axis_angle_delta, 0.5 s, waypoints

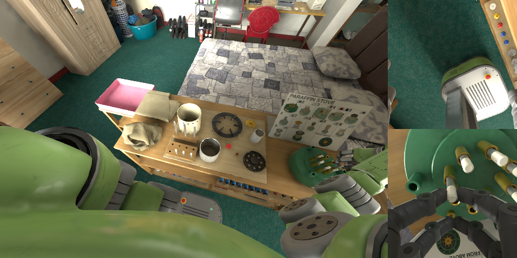R 475 -629 165, 14 -1 -99, 26 97 3, 6, tips 18 -11 145, 18 11 146, -18 7 147, -18 -5 147. L 83 527 60, 0 0 -100, 87 -50 0, 126, tips 18 74 147, 18 -74 147, -18 -74 147, -18 74 147. Base. Camera 99 17 784, 51 14 -85, 26 -97 0

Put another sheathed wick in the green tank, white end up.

right position: 0.0 0.0 -0.9; rotation: -0.89 -0.46 -0.05 0.2; gripper: 0.0; thumb: 0.0 0.4 -0.2; index: 0.0 -0.5 -0.2; middle: 0.0 -0.9 -0.4; ring: 0.0 1.0 -0.4
left position: 0.0 0.0 0.0; rotation: -0.98 -0.22 0.02 0.1
base: 0.0 0.0 0.0
